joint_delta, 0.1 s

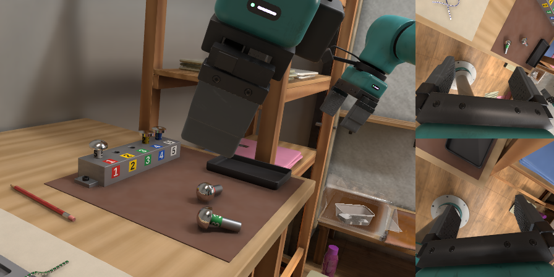R joints -7 17 130 -48 19 -169, 547 -237 153, 37 13 -92, 58 -81 11, 94. L joints -1 13 110 -8 36 -159, 572 323 240, 37 -25 -90, 26 -90 35, 94. Camera 457 582 281, 43 -87 -26, -88 -47 11

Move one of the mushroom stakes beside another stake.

L499508492520496545500
